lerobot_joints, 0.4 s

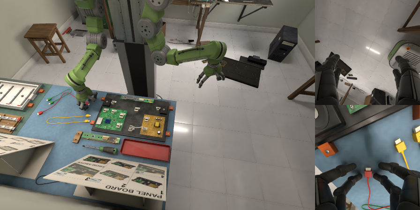R joints 1 -39 49 83 33 -119 60, 336 -232 16, -5 -13 -99, 94 -35 0, 44, tips 18 -30 130, 18 30 131, -18 21 146, -18 -21 146. L joints 72 -21 33 109 45 -147 92, 126 524 141, -17 20 -96, 35 -90 -25, 126, tips 18 74 147, 18 -74 147, -18 -74 147, -18 74 147. Torso joints 766. Base. Camera 807 286 825, -55 -7 -83, -15 99 1
{"right_j1.pos": 0.6, "right_j2.pos": -38.6, "right_j3.pos": 48.7, "right_j4.pos": 83.4, "right_j5.pos": 32.8, "right_j6.pos": -118.5, "right_j7.pos": 59.6, "right_grip.pos": 35, "right_thumb_x.pos": 18.4, "right_thumb_y.pos": -29.9, "right_thumb_z.pos": 130.3, "right_index_x.pos": 18.4, "right_index_y.pos": 30.3, "right_index_z.pos": 130.8, "right_middle_x.pos": -18.4, "right_middle_y.pos": 21.3, "right_middle_z.pos": 146.3, "right_ring_x.pos": -18.4, "right_ring_y.pos": -21.3, "right_ring_z.pos": 146.3, "left_j1.pos": 72.2, "left_j2.pos": -21.1, "left_j3.pos": 32.7, "left_j4.pos": 109.3, "left_j5.pos": 44.9, "left_j6.pos": -146.5, "left_j7.pos": 92.0, "left_grip.pos": 100, "left_thumb_x.pos": 18.4, "left_thumb_y.pos": 74.0, "left_thumb_z.pos": 146.6, "left_index_x.pos": 18.4, "left_index_y.pos": -74.1, "left_index_z.pos": 146.5, "left_middle_x.pos": -18.4, "left_middle_y.pos": -74.1, "left_middle_z.pos": 146.5, "left_ring_x.pos": -18.4, "left_ring_y.pos": 74.1, "left_ring_z.pos": 146.5, "t1.pos": 766.3, "forward.pos": 0.0, "left.pos": 0.0, "turn_left.pos": 0.0}

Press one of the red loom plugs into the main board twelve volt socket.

{"right_j1.pos": 19.1, "right_j2.pos": -41.2, "right_j3.pos": 47.4, "right_j4.pos": 87.9, "right_j5.pos": 49.1, "right_j6.pos": -114.6, "right_j7.pos": 41.0, "right_grip.pos": 35, "right_thumb_x.pos": 18.4, "right_thumb_y.pos": -30.0, "right_thumb_z.pos": 130.4, "right_index_x.pos": 18.4, "right_index_y.pos": 29.6, "right_index_z.pos": 130.2, "right_middle_x.pos": -18.4, "right_middle_y.pos": 22.1, "right_middle_z.pos": 146.5, "right_ring_x.pos": -18.4, "right_ring_y.pos": -21.2, "right_ring_z.pos": 146.4, "left_j1.pos": 72.1, "left_j2.pos": -21.5, "left_j3.pos": 33.4, "left_j4.pos": 108.9, "left_j5.pos": 44.8, "left_j6.pos": -146.5, "left_j7.pos": 92.0, "left_grip.pos": 100, "left_thumb_x.pos": 18.4, "left_thumb_y.pos": 74.0, "left_thumb_z.pos": 146.6, "left_index_x.pos": 18.4, "left_index_y.pos": -74.1, "left_index_z.pos": 146.5, "left_middle_x.pos": -18.4, "left_middle_y.pos": -74.1, "left_middle_z.pos": 146.5, "left_ring_x.pos": -18.4, "left_ring_y.pos": 74.1, "left_ring_z.pos": 146.5, "t1.pos": 765.5, "forward.pos": 0.0, "left.pos": -0.1, "turn_left.pos": 0.0}
